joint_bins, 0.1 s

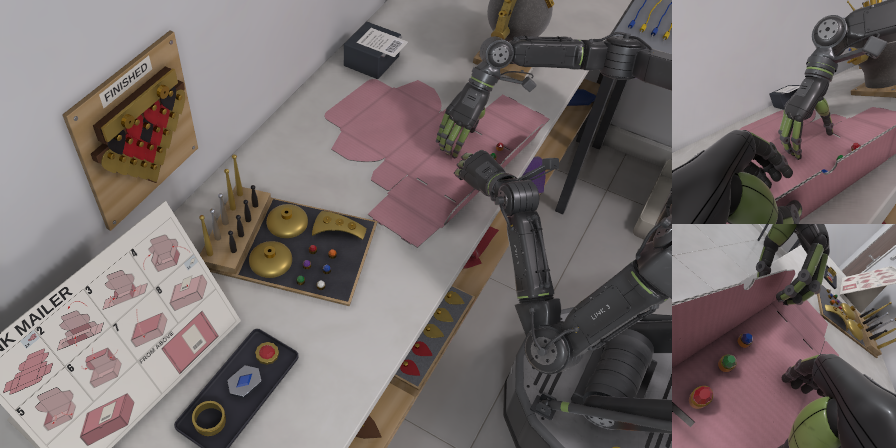R joints 68 27 -66 67 95 -69 -59, 567 -86 17, 8 0 -100, 3 100 0, 86, tips 15 -3 125, 22 97 126, 4 98 125, -12 99 122, -28 99 105. L joints 22 27 -29 123 35 -63 31, 464 41 64, 17 -47 -86, -88 31 -34, 28, tips 15 -27 124, 21 -67 125, 4 -72 124, -12 -68 122, -28 -70 109. Torso joints 323. Base. Camera 147 1163 1262, 34 -54 -77, -85 -53 0

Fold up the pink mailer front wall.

128 128 128 128 128 128 128 227 128 128 128 128 128 128 128 128 128 128 128 128 128 128 128 127 128 128 129 128 128 128 14 128 125 127 128 129 128 128 129 128 128 128 128 128 128 128 128 128 128 128
